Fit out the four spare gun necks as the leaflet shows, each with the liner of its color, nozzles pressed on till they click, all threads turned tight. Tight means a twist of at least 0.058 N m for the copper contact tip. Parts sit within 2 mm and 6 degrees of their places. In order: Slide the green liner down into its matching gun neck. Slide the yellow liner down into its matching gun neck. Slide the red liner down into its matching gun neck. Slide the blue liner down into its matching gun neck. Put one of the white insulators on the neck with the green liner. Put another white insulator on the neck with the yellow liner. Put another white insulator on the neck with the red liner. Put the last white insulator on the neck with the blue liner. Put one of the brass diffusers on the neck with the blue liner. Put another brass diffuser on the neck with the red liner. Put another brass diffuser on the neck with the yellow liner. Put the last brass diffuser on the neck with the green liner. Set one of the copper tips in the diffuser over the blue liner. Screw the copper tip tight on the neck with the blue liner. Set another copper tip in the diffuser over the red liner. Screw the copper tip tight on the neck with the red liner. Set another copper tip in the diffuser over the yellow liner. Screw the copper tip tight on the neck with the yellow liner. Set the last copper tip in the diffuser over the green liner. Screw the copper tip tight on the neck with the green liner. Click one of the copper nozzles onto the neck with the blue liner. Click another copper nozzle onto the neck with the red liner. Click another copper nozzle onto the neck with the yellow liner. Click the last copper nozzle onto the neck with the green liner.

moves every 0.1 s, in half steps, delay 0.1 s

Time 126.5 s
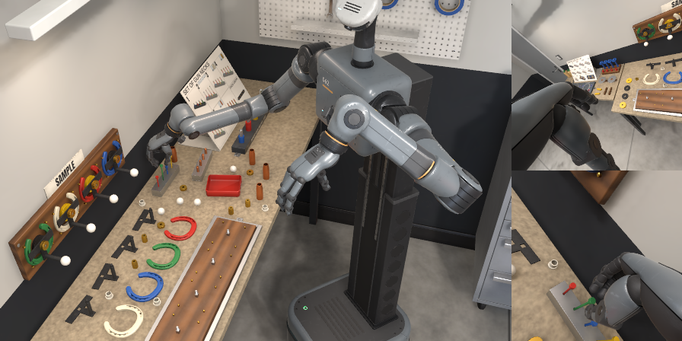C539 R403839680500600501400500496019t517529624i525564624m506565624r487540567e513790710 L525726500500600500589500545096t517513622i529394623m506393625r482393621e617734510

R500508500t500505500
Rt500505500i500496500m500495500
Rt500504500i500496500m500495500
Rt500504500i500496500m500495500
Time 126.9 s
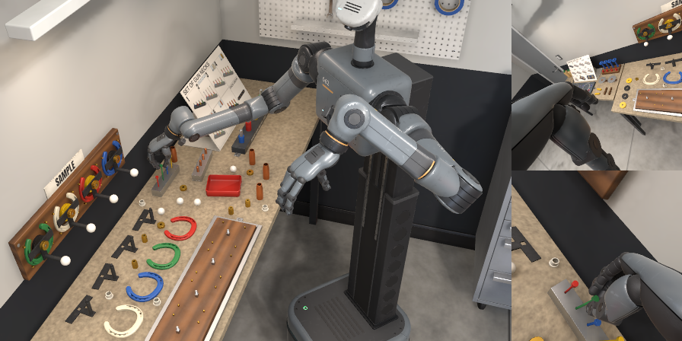C539 R403841680500600501400500496008t517535624i525560624m506559624r487540567e513791710 L525726500500600500589500545096t517513622i529394623m506393625r482393621e617734510

Rt500501500i500495500m500495500
Rt500503499i500499500m500499499
Rt501508497i500498499m500498498r500500498
Rt502514495i500496498m500496497r500500497
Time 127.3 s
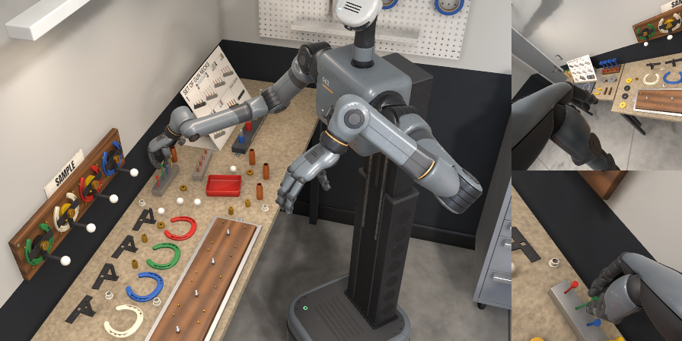C539 R403840680500600501400500496005t517536624i524557625m506557625r487540567e513791710 L525726500500600500589500545096t517513622i529394623m506393625r482393621e617734510

Ri500494497m500494497r500500497
Rr500500497
Rr500500497
R501496501r500500497
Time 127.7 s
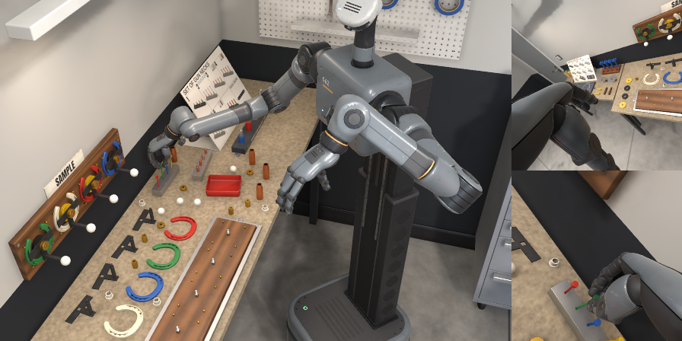C539 R403841680500600501400500496002t517538623i524557624m506556624r487540563e513791710 L525726500500600500589500545096t517513622i529394623m506393625r482393621e617734510

R501478501r500500497
R500458500
R501444501500506500500t501511497r500501497
R505436507500512500500
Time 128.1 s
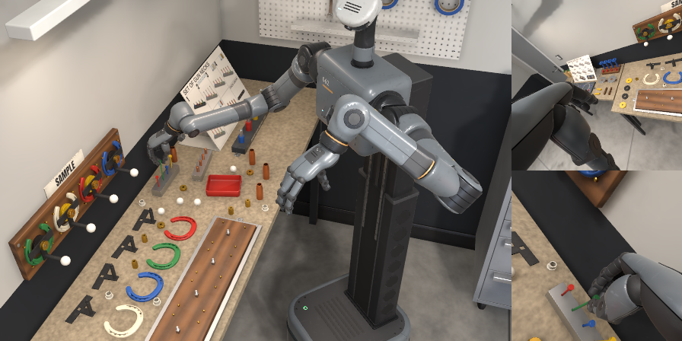C539 R403834680500600501400500497002t517538623i524557624m506556624r487540559e513790711 L525726500500600500589500545096t517513622i529394623m506393625r482393621e617734510

R514434518500514500500
R521436527500516500500t501511496r500501499e510492525
R530442538500518500500
R536450549501518499500
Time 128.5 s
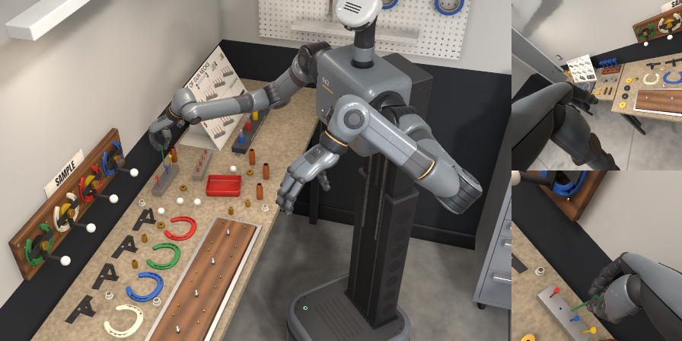C539 R407820685500600500400500508002t517538623i524557624m506557624r487542557e514789714 L525726500500600500589500545096t517513622i529394623m506393625r482393621e617734510

R547454561500516497500
R554456571499516499500
R560462576500518500500
R563468582501518499500
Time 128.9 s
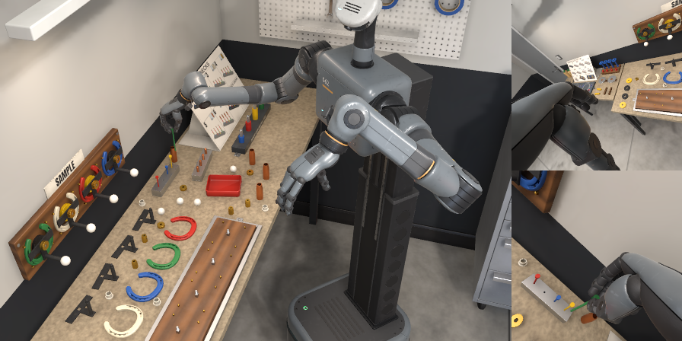C539 R418810699500600500402500521002t517538623i524557624m506557624r487542557e523788721 L525726500500600500589500545096t517513622i529394623m506393625r482393621e617734510

R565474583501516499500
R565478583501516499500
R566482585501518499500
R565484586501518499500e565490521
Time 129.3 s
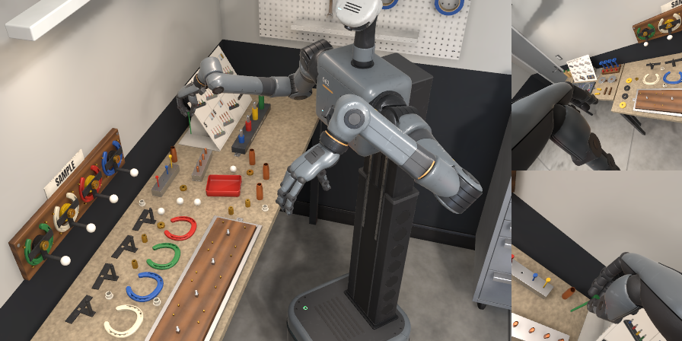C539 R432805717500600500406500534002t517538623i524557624m506557624r487542557e537788727 L525726500500600500589500545096t517513622i529394623m506393625r482393621e617734510

R565486586501518499500
R565486586501516499500
R566488585501516499500
R566490585500518500500
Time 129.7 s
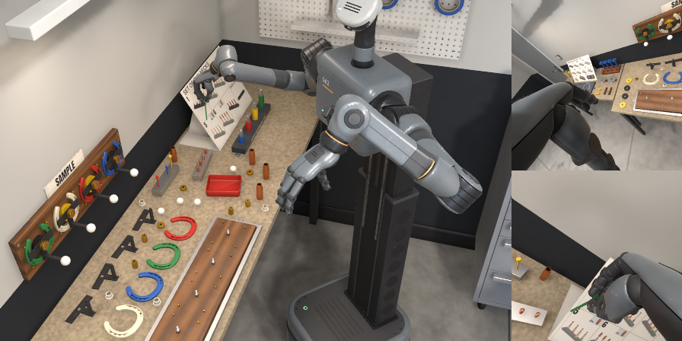C539 R447802736501600501411500545002t517538623i524557624m506557624r487542557e551786730 L525726500500600500589500545096t517513622i529394623m506393625r482393621e617734510

R565490586499518499500
R565488586500518497500
R566488585501518499500e550484502
R566488585501516499500
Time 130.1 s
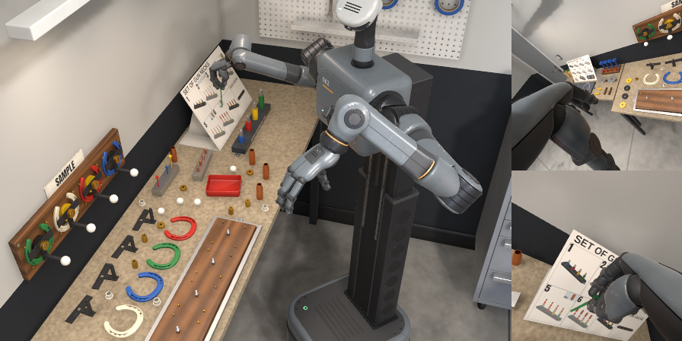C539 R461799755501600500418501557002t517538623i524557624m506557624r487542557e563785730 L525726500500600500589500545096t517513622i529394623m506393625r482393621e617734510

R565488586501516499500
R565488586500518500500
R566490585500518500500
R566490585501518499500
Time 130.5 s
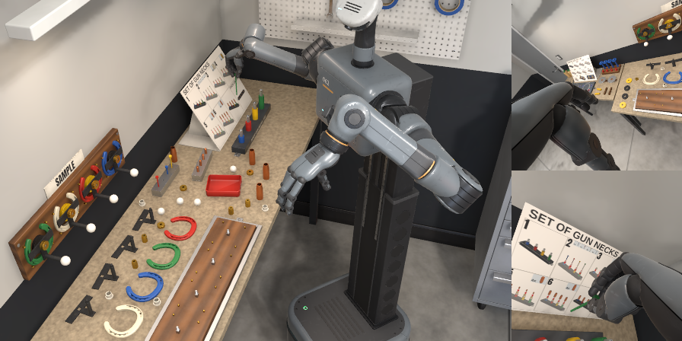C539 R476797773501600499426501567002t517538623i524557624m506557624r487542557e572782730 L525726500500600500589500545096t517513622i529394623m506393625r482393621e617734510

R565488586501518499500
R564488585501516499500
R562492581501516499500e520482508
R557496574501518499500t500511496r500501500e516484506
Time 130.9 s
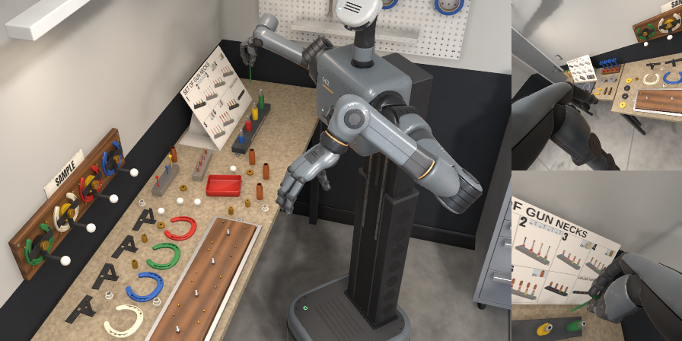C539 R490795792502600500435502576002t517538623i524557624m506557624r487542557e577779730 L525726500500600500589500545096t517513622i529394623m506393625r482393621e617734510

R547504561501518501500e509492502
R535514545501516501500
R518524525501512499500
R506528508
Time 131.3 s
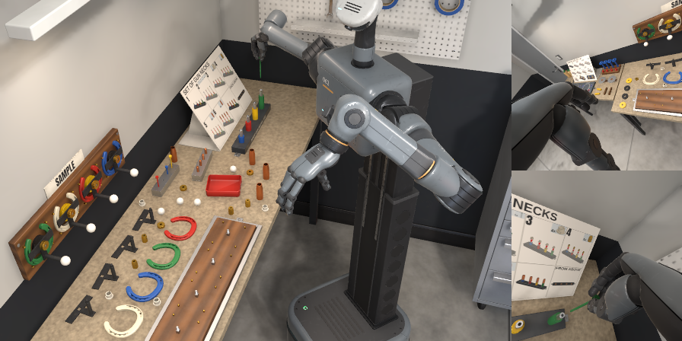C539 R500797804502600500445501584002t516538623i524557624m506557624r486543557e580777731 L525726500500600500589500545096t517513622i529394623m506393625r482393621e617734510

R500520500
R499508499
hold
hold
R499512499
